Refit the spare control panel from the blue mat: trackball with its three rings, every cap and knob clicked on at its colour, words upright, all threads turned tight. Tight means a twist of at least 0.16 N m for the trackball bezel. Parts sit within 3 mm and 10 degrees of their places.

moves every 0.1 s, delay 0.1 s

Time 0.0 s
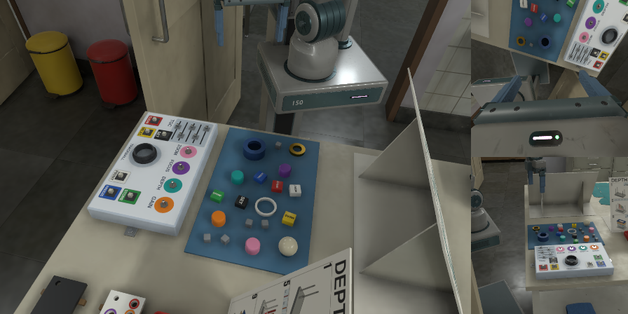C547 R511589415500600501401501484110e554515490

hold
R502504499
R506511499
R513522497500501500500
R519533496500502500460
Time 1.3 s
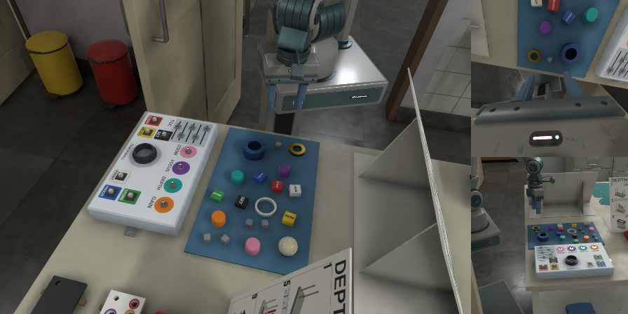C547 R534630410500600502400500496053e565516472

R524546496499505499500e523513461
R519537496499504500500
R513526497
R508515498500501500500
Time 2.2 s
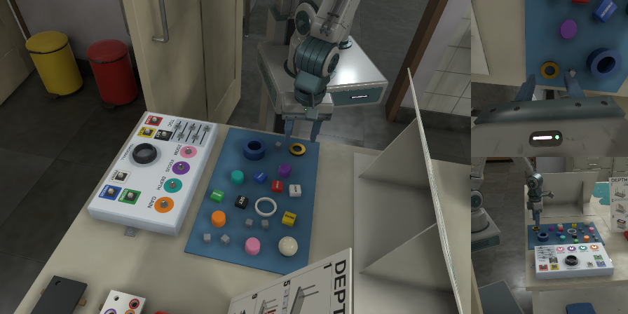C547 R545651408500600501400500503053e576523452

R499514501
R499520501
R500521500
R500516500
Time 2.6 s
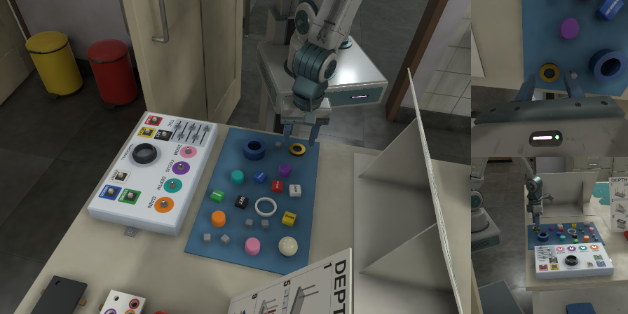C547 R544656409500600501400500503053e576525448

R500509500
hold
hold
hold
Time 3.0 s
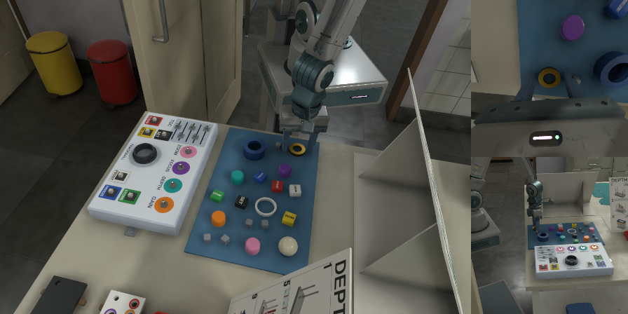C547 R544660409500600501400500503053e575527443

R500500500500500500460
R500500500500500500460
R500500500500500500460
R500500500500500500490
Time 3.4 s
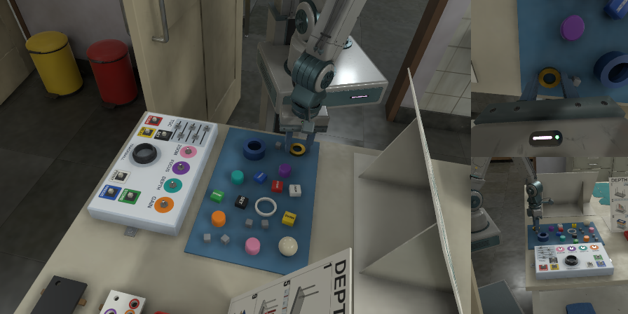C547 R544660409500600501400500503040e575527444

R500500500500500500490
R500500500500500500490
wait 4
R499492500
R495484500
R483478498
R469476496
R455478494
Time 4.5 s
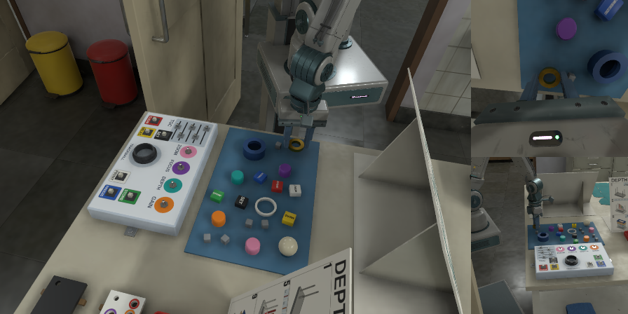C547 R542655408500600500400500503040e574525448

R449482494e484502492
R446487493e483506485
R445489493500500500500e480509483
R444491493
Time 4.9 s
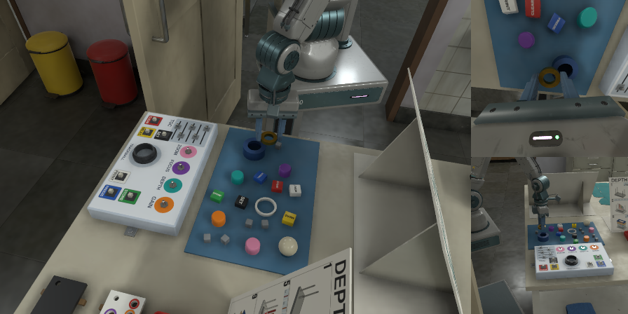C547 R522647406501600500400501503040e567525446

R445492493
R445494493
R445495493
R444496493
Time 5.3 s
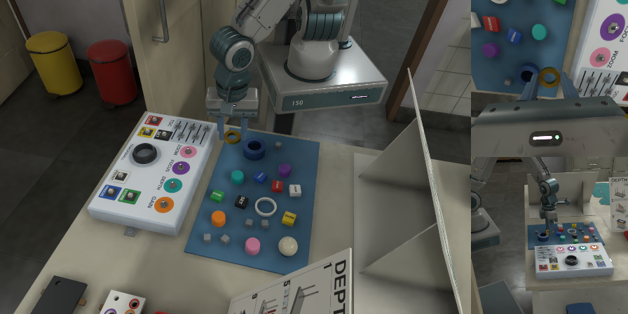C547 R500644403501600501400501503040e557530438

R445496493e470520480
R444497493
R444499493
R445501493
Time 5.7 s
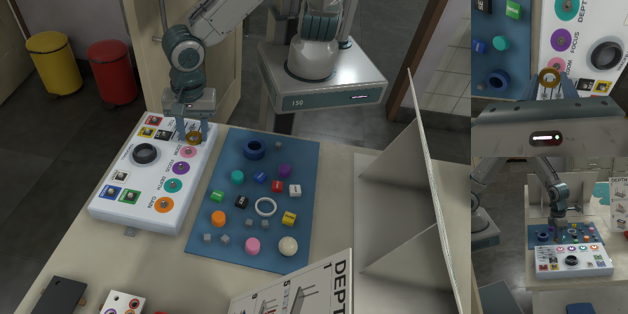C547 R477642400501600501400501503040e544538430

R447502493
R455503494
R464505496
R478505497
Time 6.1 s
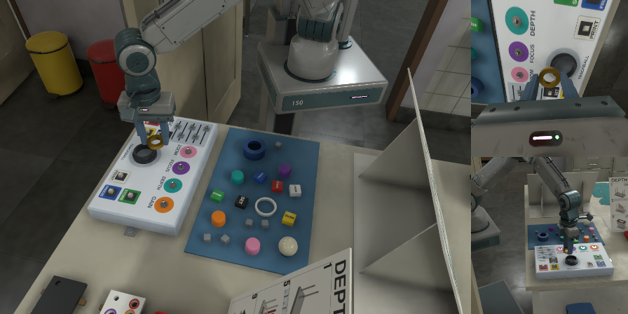C547 R455643397501600501400501504040e529548426

R489505498
hold
R500501500
hold
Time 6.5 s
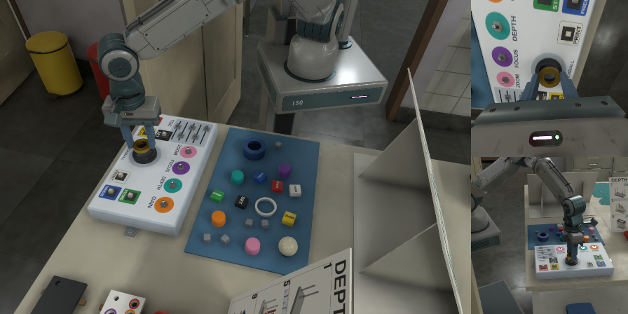C547 R449645396501600500400501504040e524552425

hold
R501501500
R502503499
R502505499e502503495
R501505499
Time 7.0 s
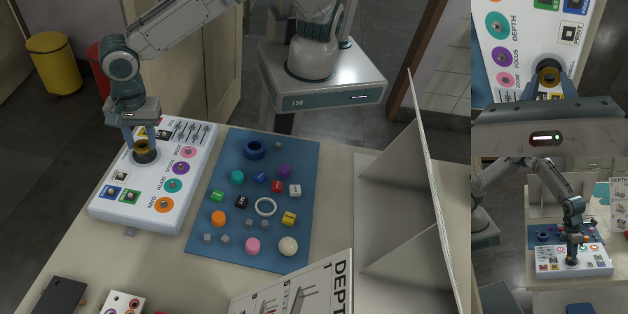C547 R449646396501600500400501504040e524552425

R500504500
R499502501
R500502501
hold
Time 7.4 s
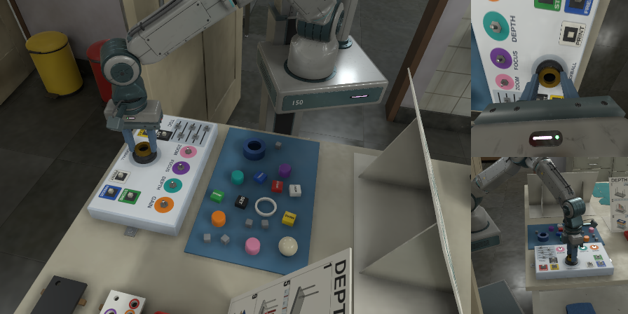C547 R450648396501600500400501504040e525553423

hold
hold
R500500500500500500512
hold
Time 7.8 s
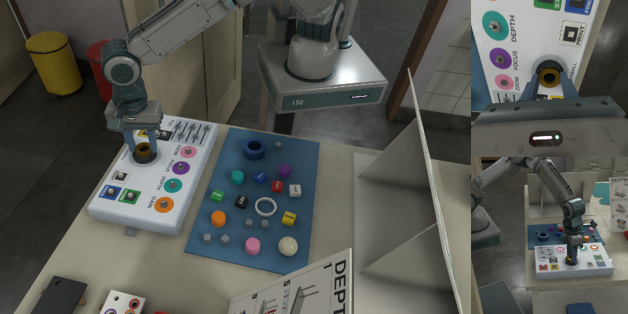C547 R450648396501600500400501504040e525553423

hold
hold
R502497499
R506493496
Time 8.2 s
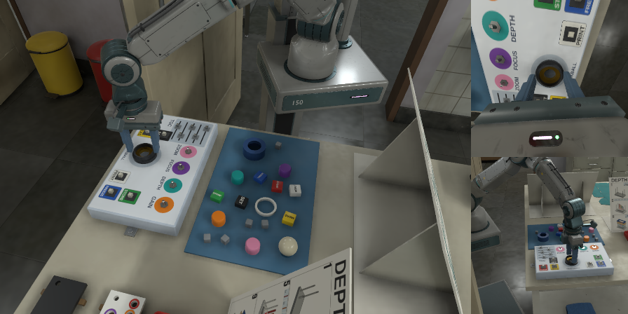C547 R450648396501600500400501504052e525553423

R515489489
R527488480
R538490473500500500497
R543493469
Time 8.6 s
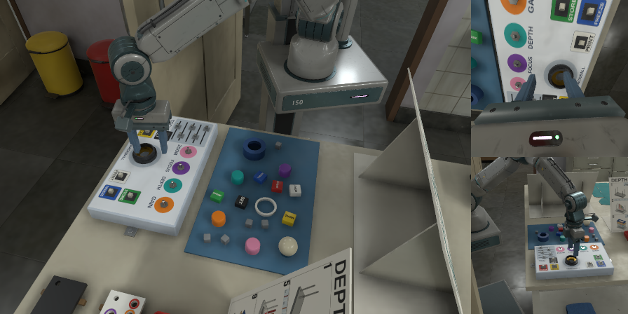C547 R457644391501600500400501504052e529551423

R545496467
R546498467
R546499467e530500491
R546499467
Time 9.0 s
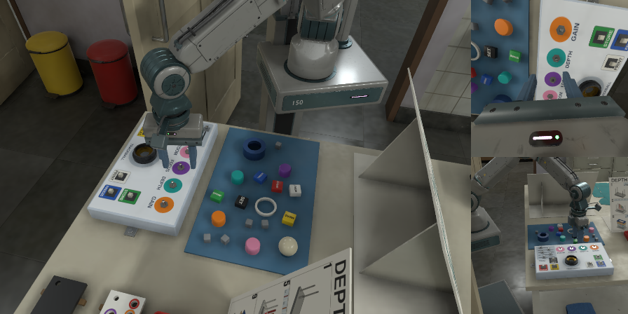C547 R476642377501600500400501504049e541547421

R546501467
R545501467
R545502468
R546503467
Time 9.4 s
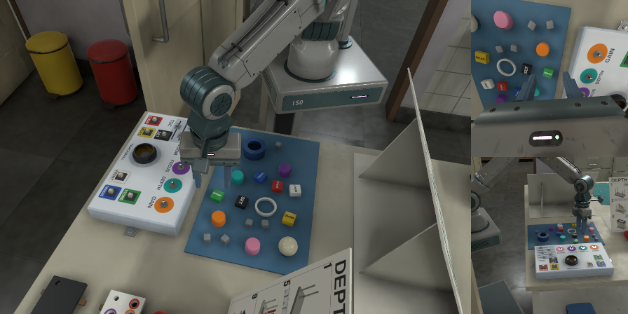C547 R494643364501600500400501504049e553548417

R546504467
R546504467
R545505467e523514489
R545506468
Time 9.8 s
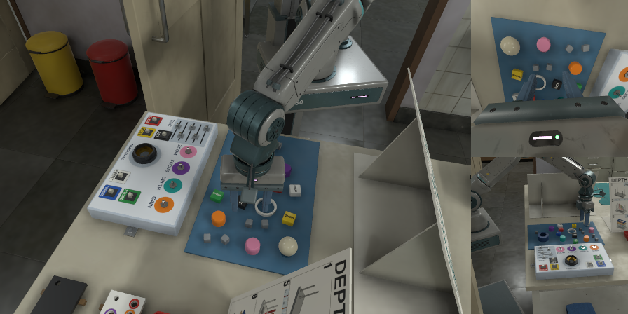C547 R513644350500600500400500504049e562551414

R541508471
R533509476
R523508484
R513507491
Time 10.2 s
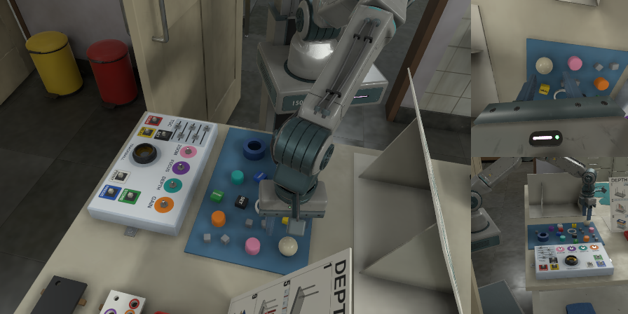C547 R528647339500600501400500504049e570557410

R506504496
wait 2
R500500500
hold
R499502500
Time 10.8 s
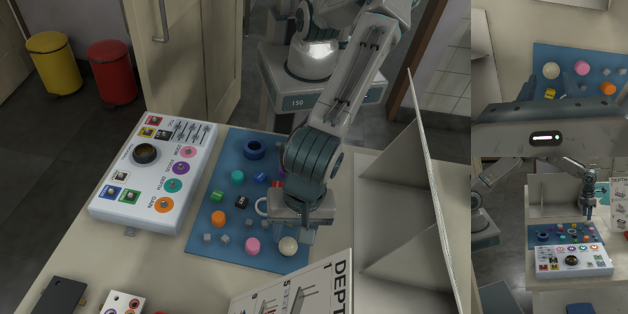C547 R530649337500600500400500504049e571559409

R497505500
R497508500501500500500
R498511499
R499513499
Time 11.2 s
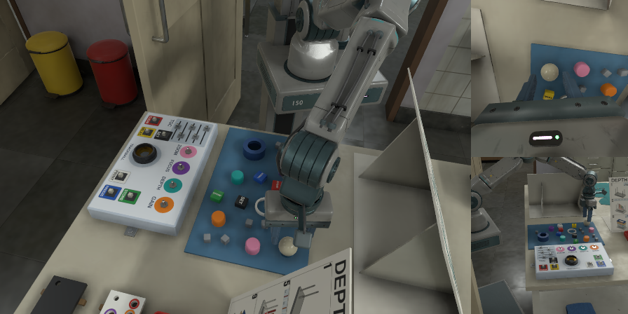C547 R530651337501600501400500504049e570561408

R499513500
R499511501
R500508500
R500505500
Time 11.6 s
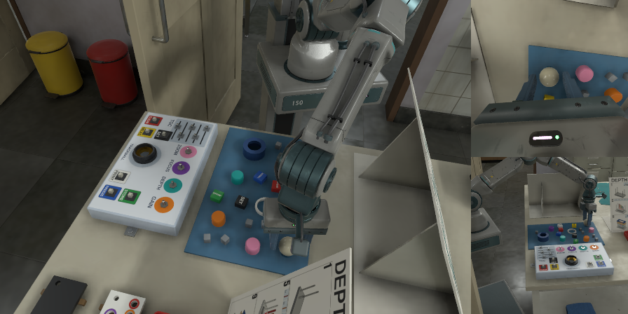C547 R529656337500600501400500504049e570563406

hold
hold
R500499500500500500460
R500500500500500500460
R500500500500500500460
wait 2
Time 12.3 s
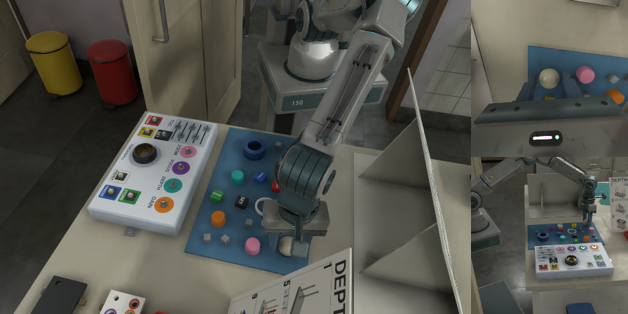C547 R529657337500600501400500504049e570564406

hold
R500500500500500500462
hold
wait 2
R496494503
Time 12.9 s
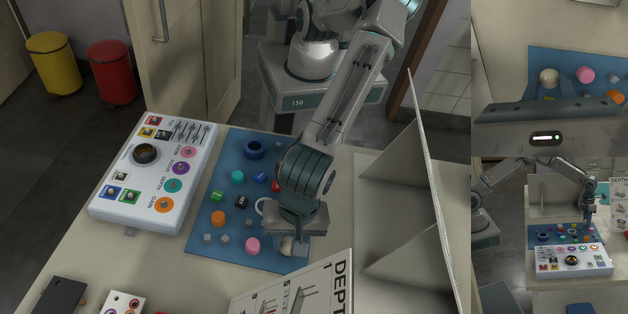C547 R530657337501600501400500504036e570564406

R491489507
R479484515
R469483523
R460483528e486483511
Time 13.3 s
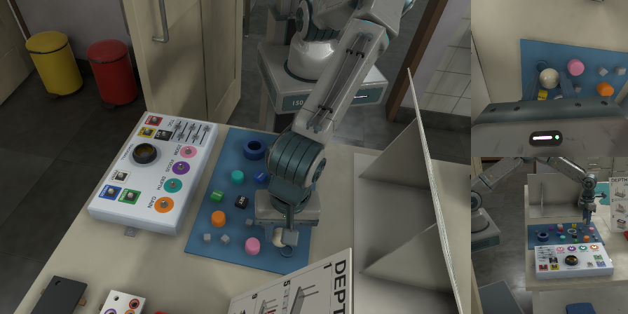C547 R524653341500600501400500504036e568560408

R456486531
R455489532
R454489533
R454490533
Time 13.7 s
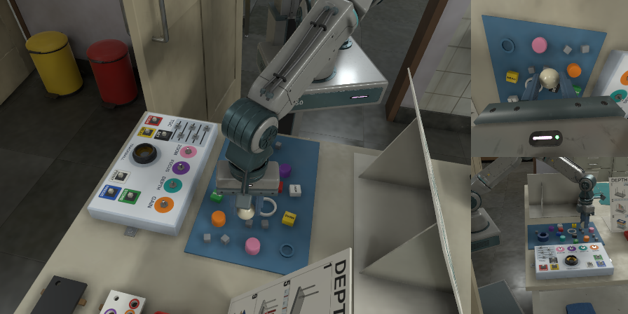C547 R506647354501600501400501504036e561554412

R455491533
R455492533
R454492533
R454494533e477497507
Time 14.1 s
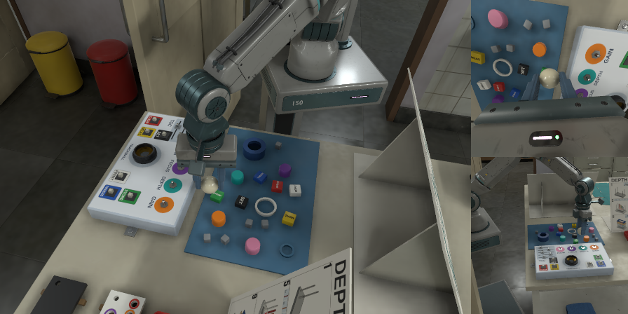C547 R488644368501600501400501504036e551549417

R454495533e477499506
R455495533
R454496534500500501500
R454497534
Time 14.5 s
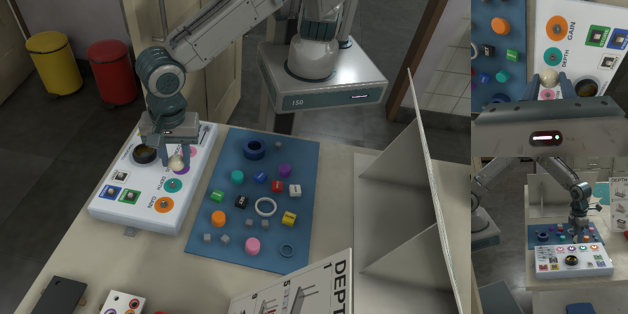C547 R469641381501600501400501504036e540548420

R456499532
R462501527
R470503522
R482504513
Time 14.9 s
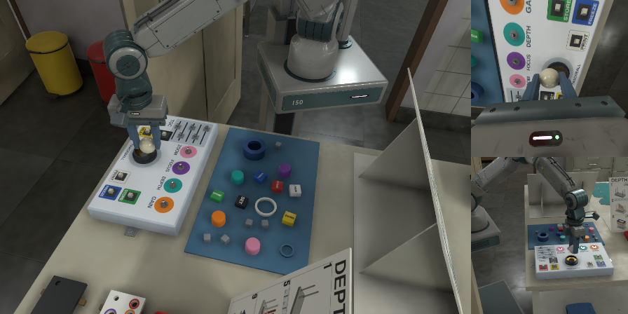C547 R452642394501600501400501504036e529550424

R491504507
R497503502
hold
hold
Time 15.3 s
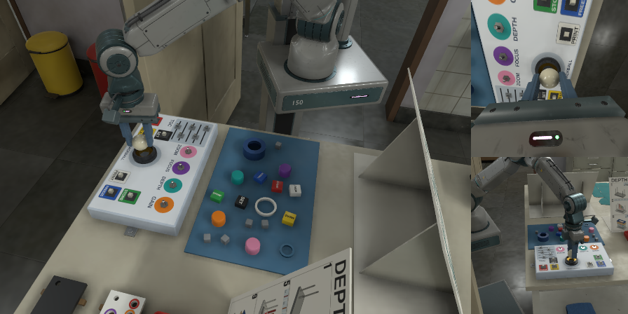C547 R449643396500600501400500504036e525551425

hold
R502503500
R503506500
R503509500
R501509500
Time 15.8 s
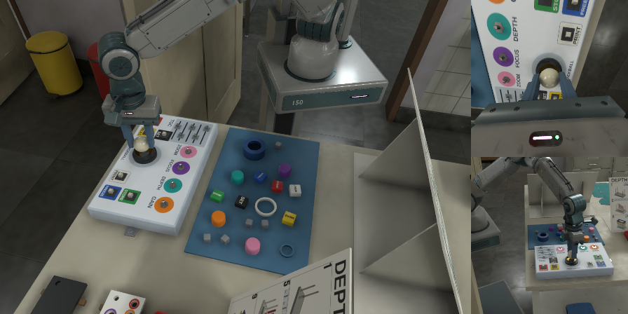C547 R449645396500600501400500504036e525552424

R500508500
R500505500
R500503500
R500502500
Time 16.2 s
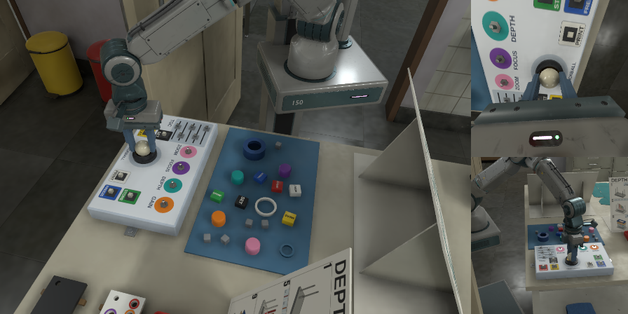C547 R449648396500600501400500504036e524553424

hold
hold
R500500500500500499513
hold
hold
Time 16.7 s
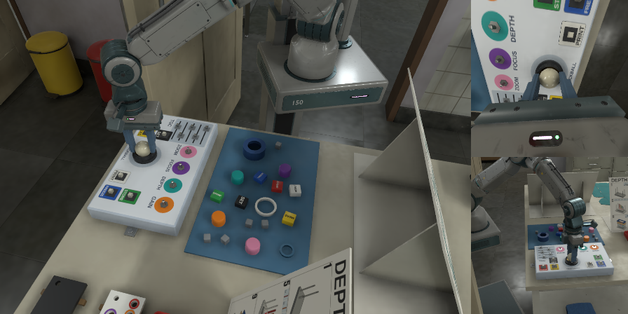C547 R449648396501600501400501504044e524553424

hold
R501499500
R500492500e504498500
R501483500500501500500e507495501
R507471497500504501500
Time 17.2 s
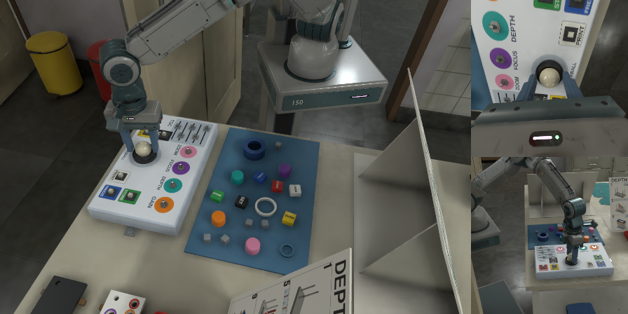C547 R449647396501600501400501504049e524553424

R517464493500507500512
R531468486500509500500
R543479481500511500500
R550491477500513500500
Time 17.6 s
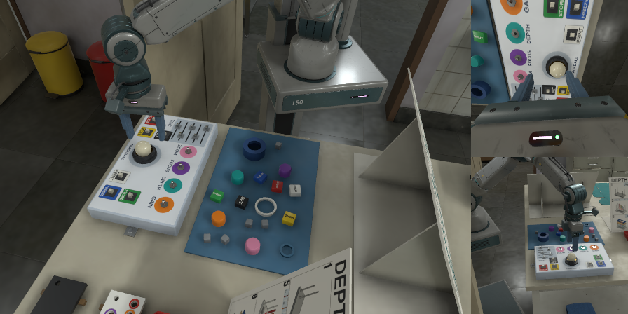C547 R456634393501600501401501512061e532547425

R552499477500513500500
R552506477500513500500e537495494
R552510477500513499500e536498493
R552513477500513499500e534501493
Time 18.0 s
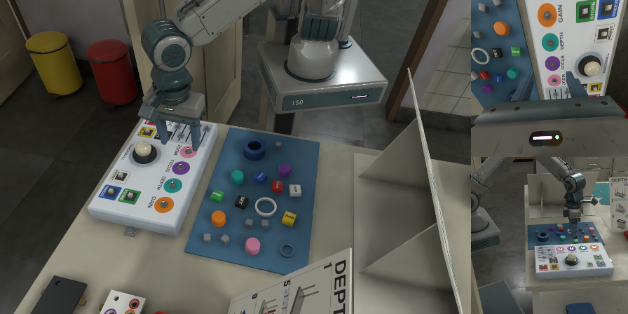C547 R477633384500600500405500530061e547542424

R551515477500513500500
R551517477500513500500
R551519478500513499500
R549521479500513499500
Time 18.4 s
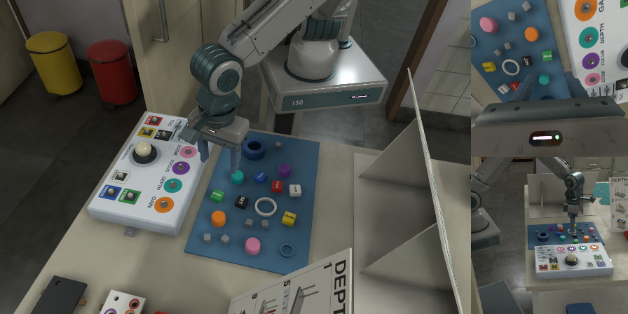C547 R498639374500600500412500547061e561543422

R547522479500512500500
R539521482500511500500
R530519487500509500500
R517514493500506500500e512510493
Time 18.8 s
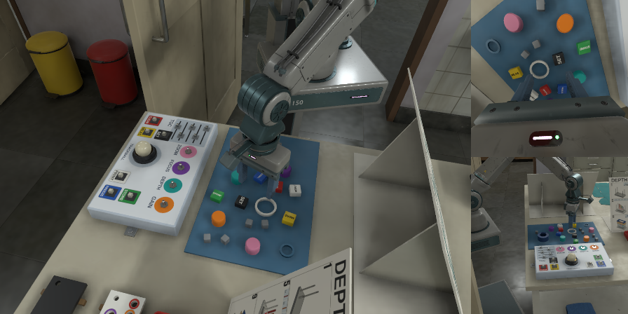C547 R517648366501600501422500562061e572546419

R509509496500503499500
R503504499
hold
R500500500
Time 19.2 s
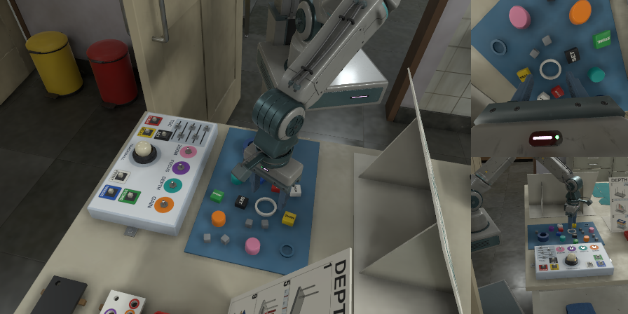C547 R521652364501600501426500567061e575549417

hold
R499501500
R499507500
R498514500500500501500
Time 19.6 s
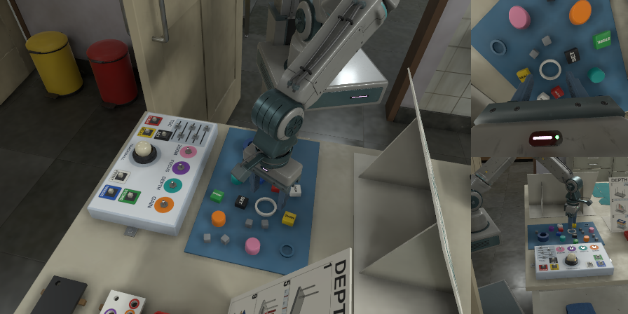C547 R521652364501600501425501567061e575549417

R498519500
R499518501
R500513501
R500507500
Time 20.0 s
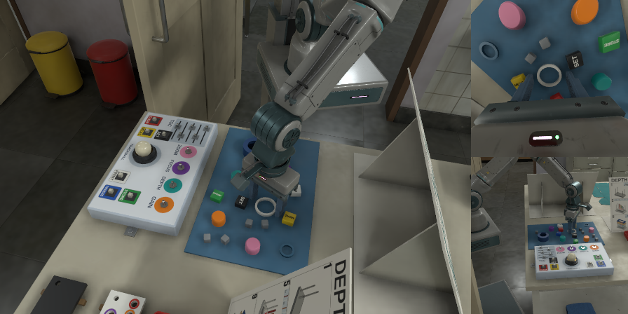C547 R521660364500600501425500567061e574552414

R500503499
R500501500
hold
R500500500500500500460
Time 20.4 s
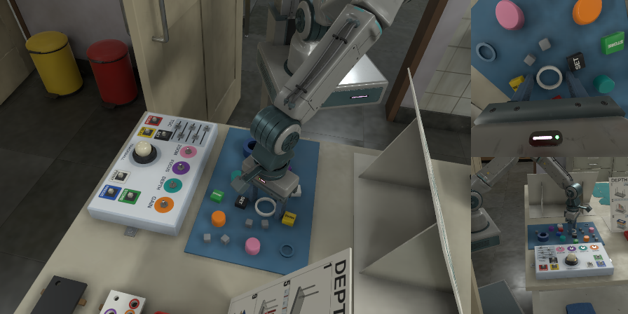C547 R521661364500600501426500567061e574553413

R500500500500500500460
R500500500500500500460
R500500500500500500490
R500500500500500500490
R500500500500500500490
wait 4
R500493500
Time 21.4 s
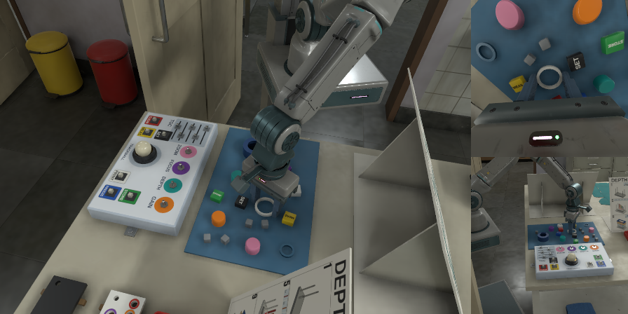C547 R521661364500600501426500567047e574553413

R498484501
R489473505
R479468510e492487510
R466469515e486488508
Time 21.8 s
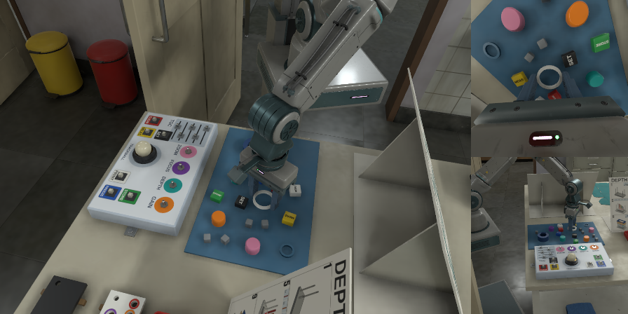C547 R518653365500600500425500567047e574550416

R459474518501500500500
R454480520
R452484521
R451487522
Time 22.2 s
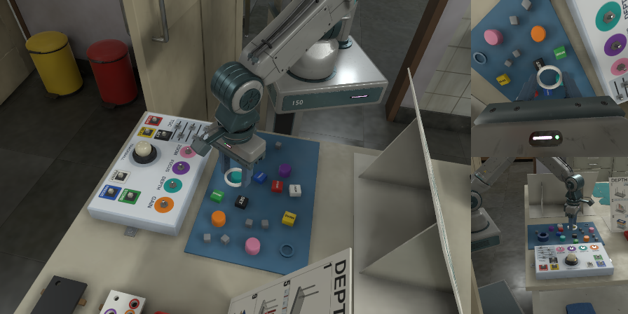C547 R501643373501600501426500567047e566546419

R450490522
R450492522
R451494522e470506500
R450495523e469508499
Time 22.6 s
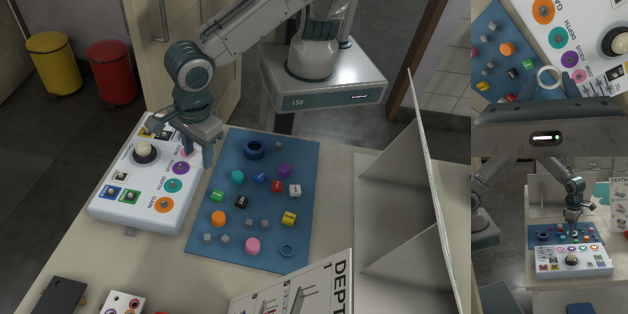C547 R481639382501600501426500567047e553545420

R450497523e467510500
R450499522
R452502521
R459504518
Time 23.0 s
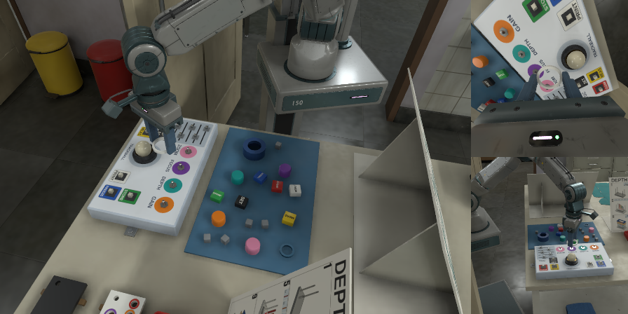C547 R461638391501600501426500567047e540549420

R468506515
R481506509
R490505504
R497503501
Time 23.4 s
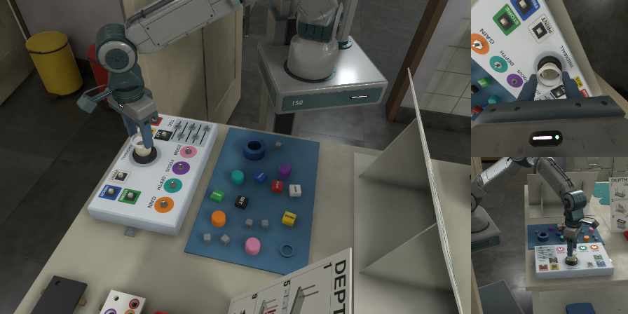C547 R449640396501600501426500567047e529554421

hold
hold
hold
R501503500
R502506499
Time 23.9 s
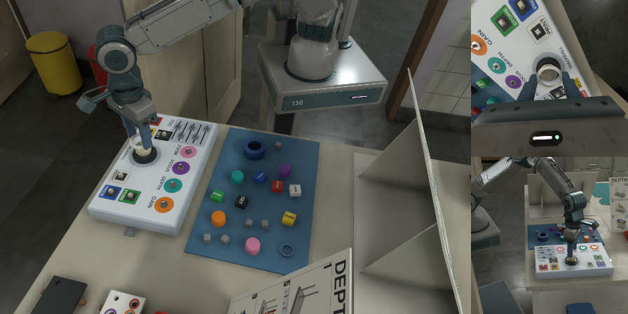C547 R449641396501600501426500567047e528554421

R503509499499500500500
R502510500
R500510501
R499509500
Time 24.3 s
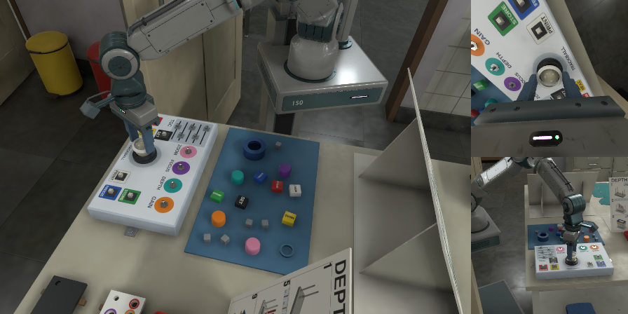C547 R450645396500600500426500567047e528555420

R500507500
R500505500
R500503500
R500502500
